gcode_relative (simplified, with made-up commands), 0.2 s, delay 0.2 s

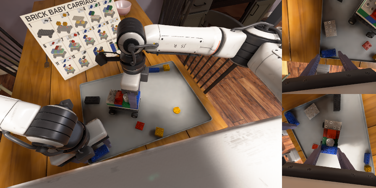R 399 -59 859, -1 0 -100, 92 -38 -1, 62. L 249 112 810, 0 0 -100, 33 -94 0, 76. Base. Head -14 57. Camera 138 -17 1289, 53 -13 -84, -24 -97 0

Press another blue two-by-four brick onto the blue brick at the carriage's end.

T1 G91 G1 X-0.1 Y0.5 Z2.0 A0.0 B0.0 C0.0 S52.2
